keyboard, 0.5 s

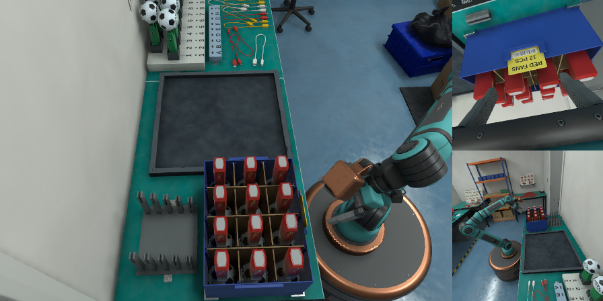R 258 761 357, -66 75 -2, 3 0 -100, 104. Base. Camera 1014, 0 83 55, 100 0 0

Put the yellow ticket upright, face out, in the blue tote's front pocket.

> d12 r18 w1
